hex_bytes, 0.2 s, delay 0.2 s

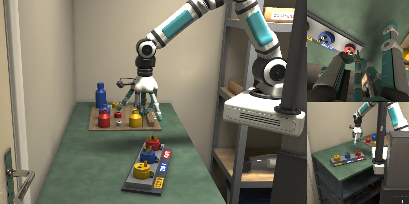R -23 404 1273, 0 100 1, 53 -1 85, 4, tips 0 -10 145, 98 -32 141, 6 9 146, -5 7 146, -96 -31 142. Base. Camera 581, 1 27 96, 100 -4 0

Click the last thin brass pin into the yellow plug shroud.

6905B4806800800800CFC800800800800800800800800800800800800800800800800800800
